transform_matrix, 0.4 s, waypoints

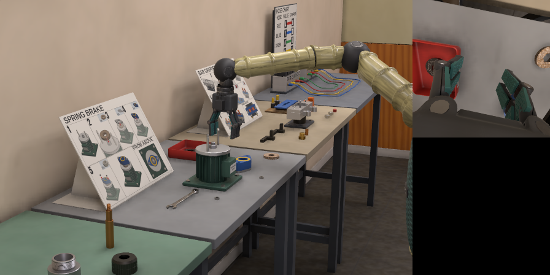R 805 -469 87, 1 0 -100, -94 34 -1, 76. Camera 414 1890 680, 18 -95 -25, -98 -19 0
matrix: -0.342 -0.940 0.015 0.805 -0.940 0.342 -0.003 -0.469 -0.003 -0.015 -1.000 0.087; gripper: 0.076

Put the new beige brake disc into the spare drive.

matrix: -0.459 -0.888 0.008 0.667 -0.888 0.459 0.005 -0.476 -0.008 -0.005 -1.000 0.082; gripper: 0.082
